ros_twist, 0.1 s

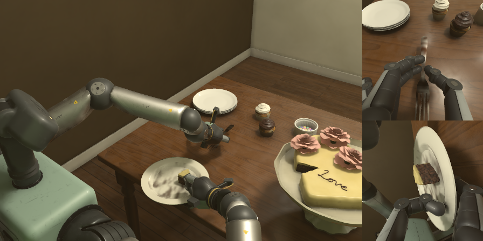R 426 -155 104, 21 92 -33, -6 -32 -94, 3, tips 0 21 98, 23 41 147, 0 41 147, -23 41 147. L 740 -72 56, 78 13 -61, 11 -99 -8, 2, tips 0 12 146, 23 -5 145, 0 -8 146, -23 -103 128. Camera -185 -699 891, 62 55 -56, 64 -77 -4

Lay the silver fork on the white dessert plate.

right_twist: {linear: {x: 0.000, y: 0.000, z: 0.000}, angular: {x: 0.00, y: 0.00, z: 0.00}}
right_gripper: {position: 0.000}
right_thumb: {thumb_x: 0.000, thumb_y: 0.000, thumb_z: 0.000}
right_index: {index_x: 0.000, index_y: 0.000, index_z: 0.000}
right_middle: {middle_x: 0.000, middle_y: 0.000, middle_z: 0.000}
right_ring: {ring_x: 0.000, ring_y: 0.000, ring_z: 0.000}
left_twist: {linear: {x: -0.006, y: -0.002, z: 0.131}, angular: {x: 0.00, y: 0.00, z: 0.00}}
left_gripper: {position: 0.000}
left_thumb: {thumb_x: 0.000, thumb_y: 0.000, thumb_z: 0.000}
left_index: {index_x: 0.000, index_y: 0.000, index_z: 0.000}
left_middle: {middle_x: 0.000, middle_y: 0.000, middle_z: 0.000}
left_ring: {ring_x: 0.000, ring_y: 0.000, ring_z: 0.000}
